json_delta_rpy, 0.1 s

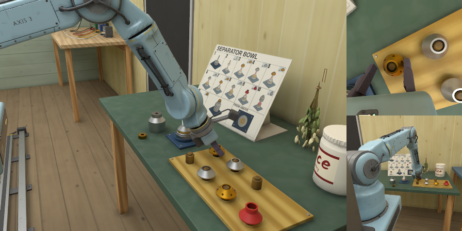R 735 -166 27, 54 -15 -83, -25 -97 1, 63. Base. Camera 287 -787 449, 40 83 -38, 90 -43 0

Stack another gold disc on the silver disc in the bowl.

{"arm": {"position": {"x": -0.3, "y": -0.5, "z": -0.3}, "grip": 0.56}}
